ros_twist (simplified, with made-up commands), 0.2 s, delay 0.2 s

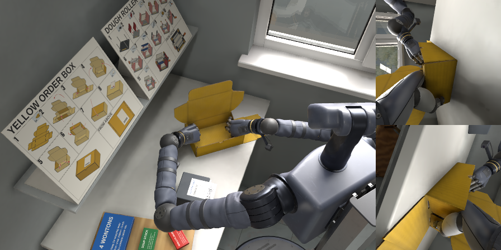R 566 -64 24, 80 -27 -53, 20 96 -19, 0, tips 13 39 124, 20 52 126, 5 50 123, -13 46 121, -27 49 109. L 613 143 36, 72 -25 -65, 35 94 2, 5, tips 15 -36 124, 21 -57 125, 4 -55 126, -13 -54 122, -27 -52 110. Base. Camera -261 660 1286, 56 -33 -76, -51 -86 0

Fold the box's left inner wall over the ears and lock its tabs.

right_twist: {linear: {x: 0.000, y: 0.000, z: 0.000}, angular: {x: 0.00, y: 0.00, z: 0.00}}
right_gripper: {position: 0.000}
right_thumb: {thumb_x: 0.000, thumb_y: 0.000, thumb_z: 0.000}
right_index: {index_x: 0.000, index_y: 0.000, index_z: 0.000}
right_middle: {middle_x: 0.000, middle_y: 0.000, middle_z: 0.000}
right_ring: {ring_x: 0.000, ring_y: 0.000, ring_z: 0.000}
right_little: {little_x: 0.000, little_y: 0.000, little_z: 0.000}
left_twist: {linear: {x: 0.000, y: -0.004, z: -0.051}, angular: {x: -0.01, y: -0.02, z: 0.00}}
left_gripper: {position: 0.000}
left_thumb: {thumb_x: 0.000, thumb_y: 0.000, thumb_z: 0.000}
left_index: {index_x: 0.000, index_y: 0.000, index_z: 0.000}
left_middle: {middle_x: 0.000, middle_y: 0.000, middle_z: 0.000}
left_ring: {ring_x: 0.000, ring_y: 0.000, ring_z: 0.000}
left_little: {little_x: 0.000, little_y: 0.000, little_z: 0.000}
cmd_vel: {linear: {x: 0.000, y: 0.000}, angular: {z: 0.00}}
